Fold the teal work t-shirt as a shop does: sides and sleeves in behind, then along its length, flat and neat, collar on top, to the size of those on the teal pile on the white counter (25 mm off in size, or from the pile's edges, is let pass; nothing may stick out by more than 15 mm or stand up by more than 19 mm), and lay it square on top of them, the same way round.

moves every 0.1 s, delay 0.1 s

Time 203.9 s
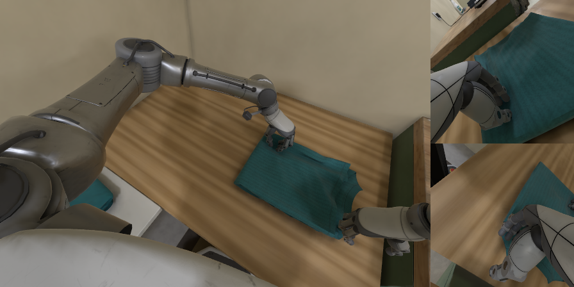C553 R597631272534592479422540547059t512513634i525588635m507588635r489589631e655558211 L557642356502600499414503551015t516465634i524435635m507434636r489439632e454564357 E520553

R499476499
R499478500e500485501 Le503502500
R499483500
R499490500
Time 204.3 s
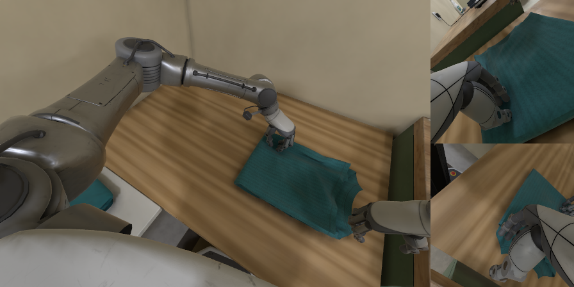C553 R597621272535592480422540547059t512513634i525588635m507588635r489589631e655550210 L557642356502600499414503551015t516465634i524435635m507434636r489439632e454563357 E520553

R499497499
hold
hold
hold
R497499500500499500500
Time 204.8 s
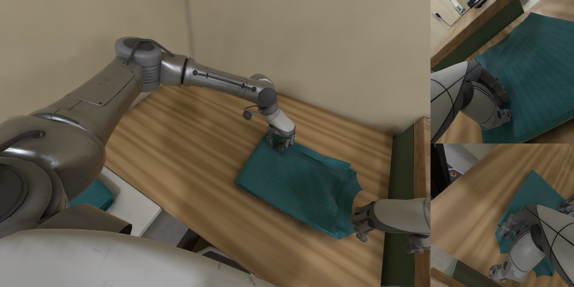C553 R597620272534592479422540547059t512513634i525588635m507588635r489589631e655548210 L557642356502600499414503551015t516465634i524435635m507434636r489439632e454563357 E520553

R492498501500498503500
R483496501500497508500
R473494503501495513500e501509507
R464491505501494517500e501511510 Le501500499
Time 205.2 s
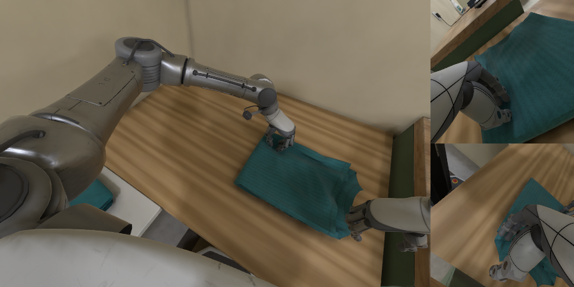C553 R590619273525595481415531543059t512513634i525588635m507588635r489589631e655551211 L557642356502600499414503551015t516465634i524435635m507434636r489439632e454563357 E520553

R457487507502493521500e501515512
R451482509503493525500e501516513
R448475512504493529500e500519515
R447467516505495532500e499523516
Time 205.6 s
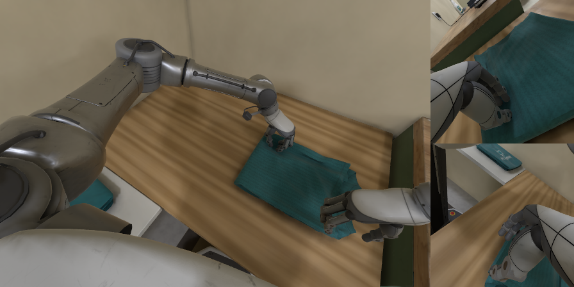C553 R572613276498599485407503535059t512513634i525588635m507588635r489589631e655555216 L557642356502600499414503551015t516465634i524435635m507434636r489439632e454564357 E520553

R448461522505498534500e498525520
R452457528505501535500e497526522
R458455535505505535500e495526524
R466456542504509533500e495526523
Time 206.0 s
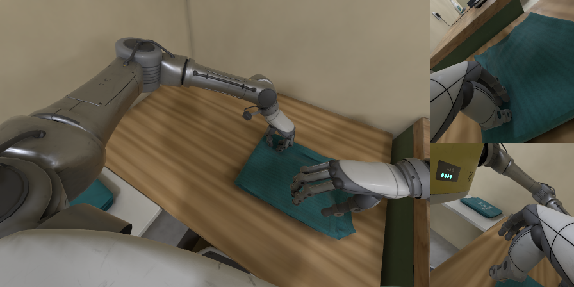C553 R547593289446584492419451532059t512513634i525588635m507588635r489589631e654567227 L557642356502600499414503551015t516465634i524435635m507434636r489439632e454564357 E520553

R474461548501513531500e492528525
R479469554499516527500e490527528
R481479560497519520500e489524533
R478490561495521512500e487519539
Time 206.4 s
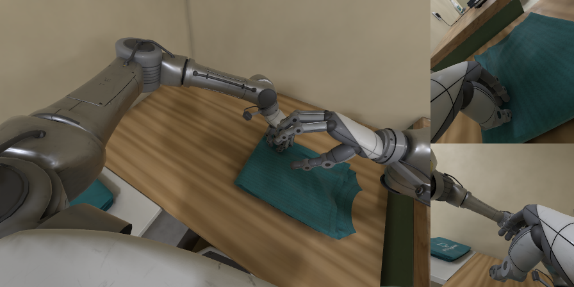C553 R536578313418558506452426547059t512513634i525588635m507588635r489589631e650576240 L557642356502600499414502551015t516465634i524435635m507434636r489439632e454564357 E520553

R474502556494520502500e485512544
R470516544492517492500e484506545
R469529530490512485500e482501545
R469541513488506478500e481497544
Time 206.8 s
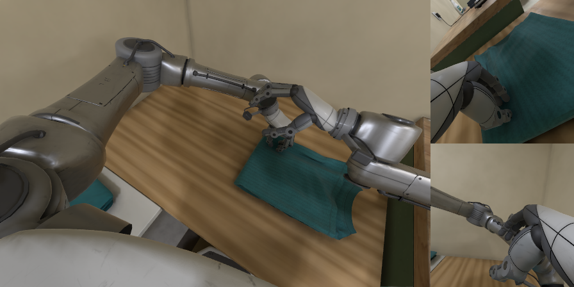C553 R525584332425565517460436566059t512513634i525588635m507588635r489589631e644578258 L557642355502600498414503551015t516465634i524435635m507434636r489439632e454563357 E520553

R473547499488501473500e481495541
R480550487489496470500e482491537
R491550481491492469500e485489531
R504546479494490469500e487490524
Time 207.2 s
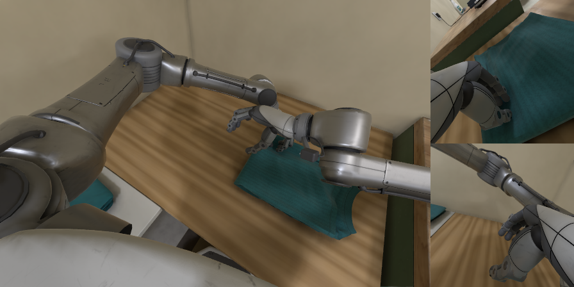C553 R518604330453588504440465571059t512513634i525588635m507588635r489589631e638577271 L557642355502600498414503551015t516465634i524435635m507434636r489439632e454564357 E520553

R514539481496489470500e490492518
R519532484498488473500e492493514
R521526487498488477500e494495510
R519520489498490481500e496497507
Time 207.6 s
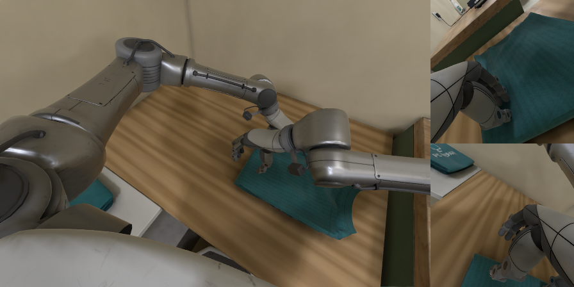C553 R526621322492600494420497560059t512513634i525588635m507588635r489589631e633574279 L557642355502600499414503551015t516465634i524435635m507434636r489439632e454563357 E520553

R515513492499492486500e497497505
R510507494499494491500e498498503
R506503497499497495500
hold
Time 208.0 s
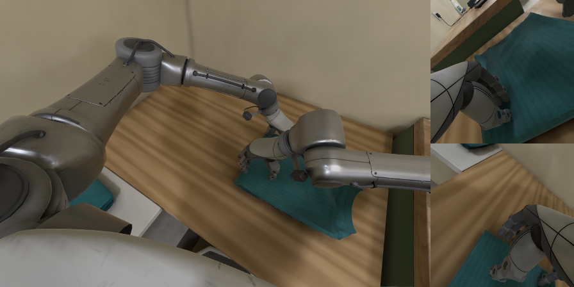C553 R533627319512599493415514551059t512513634i525588635m507588635r489589631e632574280 L557642355502600499414503551015t516465634i524435635m507434636r489439632e454564357 E520553

hold
hold
R495502503r500499500
R491505506
R489508509
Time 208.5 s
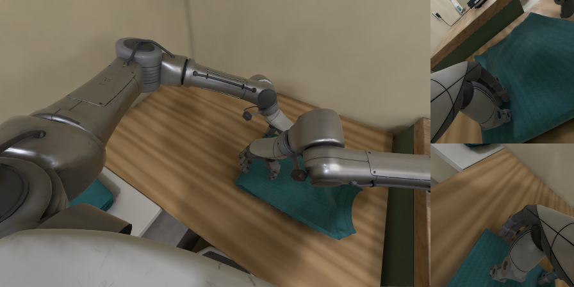C553 R532628320512599492415514551059t512513634i525588635m507588635r489589631e630574282 L557642355502600499414503551015t516465634i524435635m507434636r489439632e454564357 E520553

R489510509501500500500t500501500
R489512508
R490514507
R492515505
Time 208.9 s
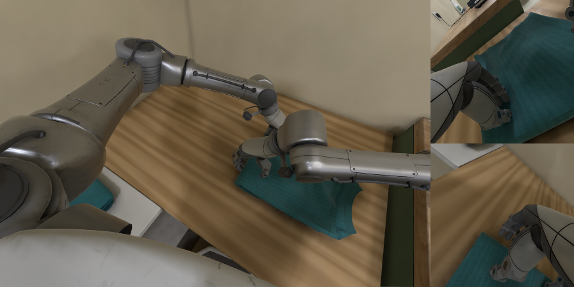C553 R528633324512599493415514551058t513514634i525588635m507588635r489588631e625579285 L557642355502600499414503551015t516465634i524435635m507434636r489439632e454564357 E520553

R495515503
R497515501
R498515500
R498514500
